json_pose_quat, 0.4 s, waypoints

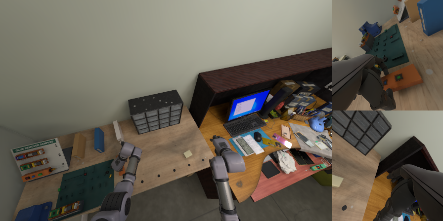R 445 -337 1108, 8 -22 -97, 100 -2 9, 96, tips 15 -12 123, 26 105 124, 5 106 125, -16 106 122, -40 102 103. L 455 316 894, -1 0 -100, 54 -84 0, 20, tips 15 -22 109, 23 -70 110, 5 -44 66, -11 -40 59, -27 -38 54. Base. Camera 235 -7 1804, 61 -6 -79, -9 -100 0
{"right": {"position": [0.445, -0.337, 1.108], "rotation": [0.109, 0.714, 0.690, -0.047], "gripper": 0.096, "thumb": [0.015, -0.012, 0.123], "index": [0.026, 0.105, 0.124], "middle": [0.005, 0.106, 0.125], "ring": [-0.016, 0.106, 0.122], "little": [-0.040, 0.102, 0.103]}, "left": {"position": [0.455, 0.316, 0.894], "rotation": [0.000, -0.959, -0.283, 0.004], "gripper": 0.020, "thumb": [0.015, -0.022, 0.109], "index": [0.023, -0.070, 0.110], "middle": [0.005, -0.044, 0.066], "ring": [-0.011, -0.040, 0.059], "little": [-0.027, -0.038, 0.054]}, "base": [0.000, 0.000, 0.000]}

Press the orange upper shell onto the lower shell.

{"left": {"position": [0.448, 0.331, 0.925], "rotation": [0.000, -0.980, -0.198, 0.003], "gripper": 0.005, "thumb": [0.017, -0.039, 0.103], "index": [0.022, -0.054, 0.102], "middle": [0.005, -0.044, 0.063], "ring": [-0.011, -0.041, 0.057], "little": [-0.027, -0.039, 0.052]}}
